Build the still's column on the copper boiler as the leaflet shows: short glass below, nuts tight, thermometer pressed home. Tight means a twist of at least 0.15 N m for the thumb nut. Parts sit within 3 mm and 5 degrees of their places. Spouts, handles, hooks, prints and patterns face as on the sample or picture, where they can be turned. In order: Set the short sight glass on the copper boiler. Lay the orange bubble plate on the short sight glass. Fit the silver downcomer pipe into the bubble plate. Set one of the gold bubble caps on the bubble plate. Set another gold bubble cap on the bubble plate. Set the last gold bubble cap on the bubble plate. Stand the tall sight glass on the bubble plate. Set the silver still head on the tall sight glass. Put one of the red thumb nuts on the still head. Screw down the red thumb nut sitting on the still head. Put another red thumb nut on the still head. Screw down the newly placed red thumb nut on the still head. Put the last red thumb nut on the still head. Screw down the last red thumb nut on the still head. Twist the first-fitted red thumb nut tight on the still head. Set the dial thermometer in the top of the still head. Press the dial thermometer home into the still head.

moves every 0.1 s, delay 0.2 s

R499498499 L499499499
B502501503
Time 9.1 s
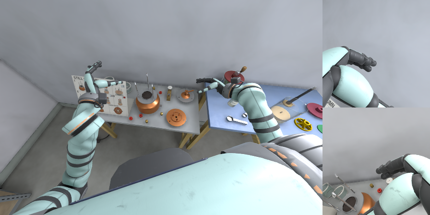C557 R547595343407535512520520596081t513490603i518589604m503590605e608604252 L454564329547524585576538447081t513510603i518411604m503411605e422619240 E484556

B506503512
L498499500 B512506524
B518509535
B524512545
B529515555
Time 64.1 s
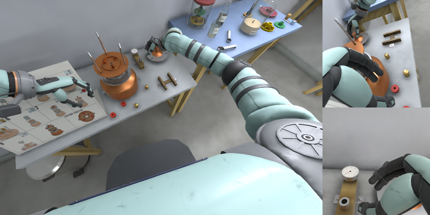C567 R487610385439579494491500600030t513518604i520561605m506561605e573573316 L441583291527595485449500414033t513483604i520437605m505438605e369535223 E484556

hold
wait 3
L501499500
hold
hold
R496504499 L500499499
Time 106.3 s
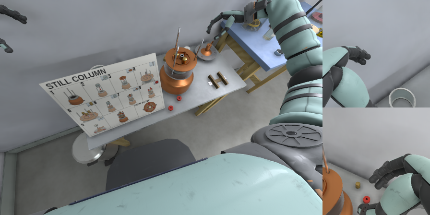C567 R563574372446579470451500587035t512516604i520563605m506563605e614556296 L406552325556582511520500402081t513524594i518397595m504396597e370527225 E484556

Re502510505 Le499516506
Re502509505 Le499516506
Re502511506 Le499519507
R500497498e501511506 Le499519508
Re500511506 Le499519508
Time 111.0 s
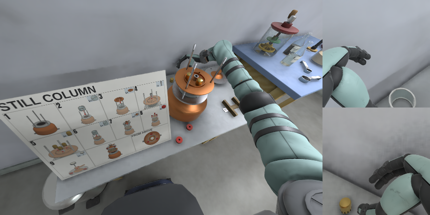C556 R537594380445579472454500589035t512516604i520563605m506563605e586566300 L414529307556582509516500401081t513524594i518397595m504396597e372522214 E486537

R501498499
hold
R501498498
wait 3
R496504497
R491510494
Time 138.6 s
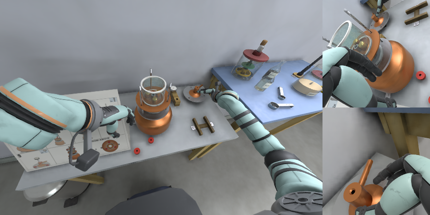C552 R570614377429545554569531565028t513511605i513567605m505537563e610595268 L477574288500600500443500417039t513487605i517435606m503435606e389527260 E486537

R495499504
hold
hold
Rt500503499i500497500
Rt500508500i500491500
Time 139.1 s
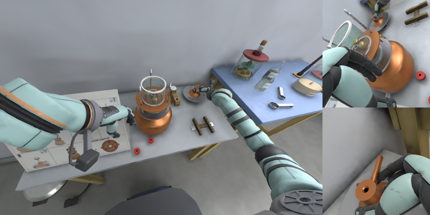C552 R565615381429545554569531565028t513511605i513568605m505537563e605596272 L477574288500600500443500418039t513487605i517435606m503435606e389527260 E486537

Rt499512500i500488500
Rt499511500i500488500
Rt500504499i501495499m500500499
Rt501512497i502488497m500500498
Rt502521493i504479493m500500497
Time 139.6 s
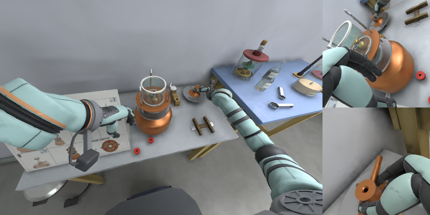C552 R565615381429545554569531565017t513519605i512560605m505537562e605596272 L477574288500600500443500417039t513487605i517435606m503435606e389527260 E486537

Rt502524491i504476491
Rt502527491i504474491m500500497
Ri504475491
Rt503523493i504478493m500500497
Rt502515496i502486497
Rt502516495i501483495m500500497
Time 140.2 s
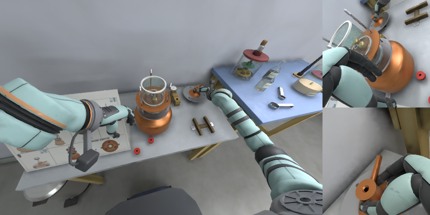C552 R565616381429545554570531565014t512521604i513558605m505537558e605596272 L477574288500600500443500417039t513487605i517435606m503435606e389527260 E486537

Rt502519494i502480494
Rt502511497i502487497m500500498
R500497498i502488497m500500498
Rm500501498
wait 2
Li500498500
Lt500505501i501492501m500496500
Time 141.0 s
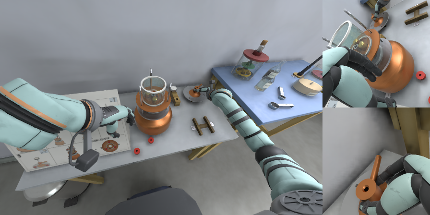C552 R566615381429545554569531565015t512521604i512560605m505538553e606596272 L477574288500600500443500418039t513487605i517435606m503435606e389527260 E486537

Lt500514501i502484501m501488501
Lt500519500i502483500m502481501
Lt500517498i502484498m502480500
Lt500511498m501487499
hold
Lt500503499
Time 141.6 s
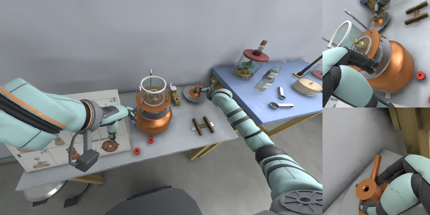C552 R566615381429545554569531565015t512521604i512559605m505538553e606596272 L477574288500600500443500418080t513506604i520414605m505414607e389527260 E486537

hold
R500496499
R500493499501500500500e496499501 L499500499
R500489499e492498499 Le500499499
R499484498t504513497i503484496e491495499 Le501497498
R499481497t505516496i503481495e491492500 Le501498498
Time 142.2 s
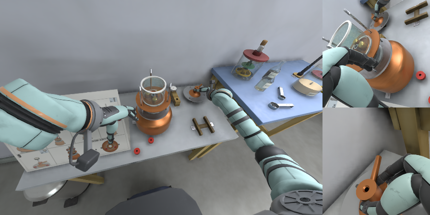C552 R566616381429545554569531565015t512521604i512560605m505538553e605597272 L477575288500600500444500417081t512510603i520413605m505411606e389528260 E486537

R500477496t507518495i504478494e491488499 L499500496e501498497
R500476497501500500500t507520494i504475492e491485499 Le501498496
R499477498t508522493i505473491e490483500 Le501497496
R499477498t508523492i505472490e490482500 Le502497495
R499475498e490480500 L499499499500500500500e502497495
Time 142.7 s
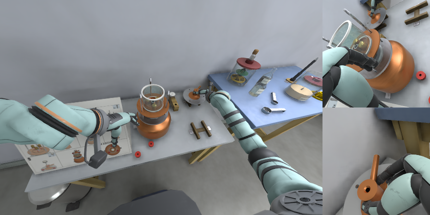C549 R564616386429544555569531566014t510523604i512561605m505538553e600601275 L475584293500600500444500417081t512510603i520413605m505411606e388534262 E486537

R500476497e490479500 L499499498e502497494
R500476497e490479500 Le502496494
R500475498t509523491e490479500 Le502495494
R499476498e491479501 Le503495494
R499476498e491479501 Le503495494
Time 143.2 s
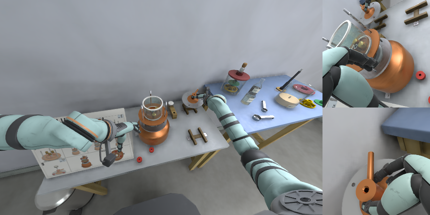C546 R562619394428544554569531566013t510523604i518560606m505538553e593604282 L473598300500600500444500417081t512510603i520413605m505411606e387545266 E486537

R499478498t511523492i499472489e491479500 Le503495494
R500480497e492480500 L499498497e503495494
R500482497e492483501 Le502495495
R500483497t509524491i504474491e493487502 Le502496497
R499486498e493490502 L499498498e502497498
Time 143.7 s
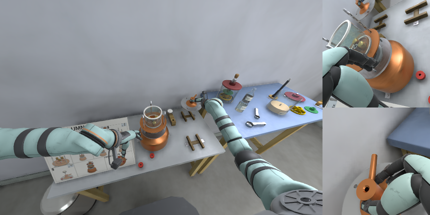C543 R560622400428544554569531566014t513522604i513560605m505538553e587606287 L472611306500600500444500417081t512510603i520413605m505411606e387555268 E486537

R499489498e493493502 Le501498498
R499491498500500500500t505523491e493496502 L499497498
Re495499503
R500494497
hold
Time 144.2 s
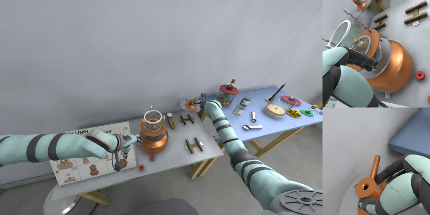C542 R559624403428544554569531566014t515523604i514560606m505538553e583608289 L471617309500600500444500417081t512510603i520413605m505411606e387559269 E486537

hold
R494489493 Lt500496501i500501500m500501499
R486484488 Lt500492501i500505500m500505499
R477477481500501499500 Lt500493501i500504500m500504500
R470469476 Lt500494500i500501499m500505500
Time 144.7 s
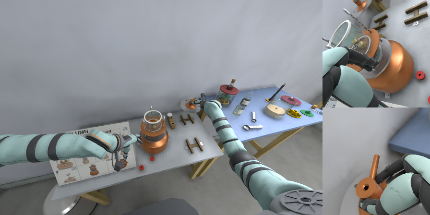C542 R558623402428544554569531566014t514523604i514561606m505538553e582608288 L471617308500600500444500417081t512510603i520413605m505411606e387558269 E486537

R465461472501501500500 Lt500496500i500498498m500506500
R462456470501502500500 Lt500495500i500500498
R460455469 Li500499499m500505500
R459457469500501500500 Lt500497500i500494498m500501500
R458461468500502500500 Lt500490500i500498500m500505500
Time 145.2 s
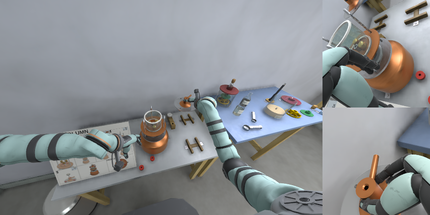C542 R543608390431545556571530563013t514523604i514561606m505538553e574614285 L471617309500600500444500417068t513500604i520420607m505419605e387558269 E486537

R456464466501502500500e467502503 Lt500495500i500503499
R454469464501502500500e479498506 Lt500496500i500511500m500505500
R453474462500502500500e482496506 Lt500497500m500505500
R452482461500502500500e471499499 Li500509500m500505500
R452489461e462503491 Lt500496500i500505500m501505500
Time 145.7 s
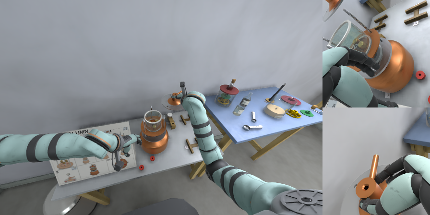C542 R520590373433545559574530560013t514523604i514561606m505538553e559616286 L471617309500600500444500417056t513492604i520423606m505425605e388558269 E486537

R456495464500501500500t508522492i503473490e465504487 Lt500496500m501505500
R463500469500502500500e473503486 Li500504500m500505500
R474503477i501472489e484503489 Lt500496500i500502500m500502500
R485504485i496470487 Lt501490499i500506499m500505499
R494501492 Lt500499500i500501500m500501500
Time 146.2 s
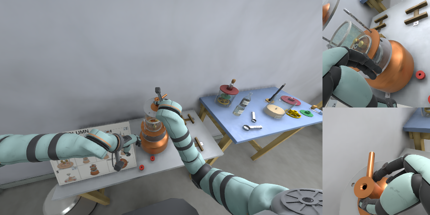C542 R496587355436544562576531557013t515523604i522560606m505538553e543617281 L471617309500600500444500417043t513488604i520432606m506433605e388558270 E486537

Rt511523491 Lt500502500i500501500
R497497495500499500500t505521491i502470489
hold
hold
Lt500501500
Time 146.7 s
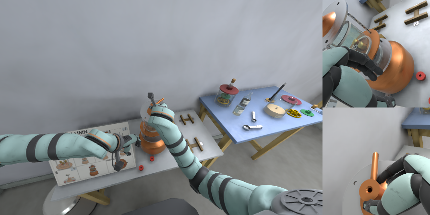C542 R492590351436545563577530557013t509525603i512563605m505538553e540618278 L471617308500600500444500417038t513485604i520435605m505435605e386558268 E486537

Rt510520493 L500498498
L500498497
Rt513520492
hold
hold
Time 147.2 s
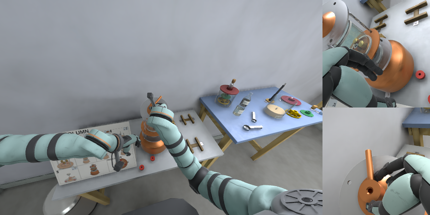C542 R492590351436545563577530557011t506526603i518562606m505538553e541618279 L471617308500600500444500417039t513486604i520435605m505435605e387558269 E486537

hold
R501495498t513521492i499470489
R503494499
R503493500
R503492500t515522491i502471490
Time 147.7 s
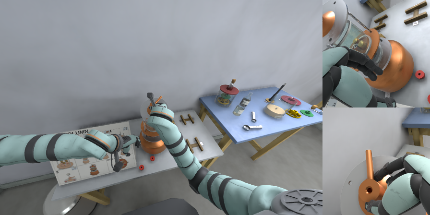C542 R492589352436545563577530557011t507526603i517562606m505538553e540618279 L471617308500600500444500417039t513486604i520435605m505435605e387558269 E486537

R502490499
R502488499
R502488499t507522491i499471489e499495507
R502488499e501495509
R503488499t507523491i495470488
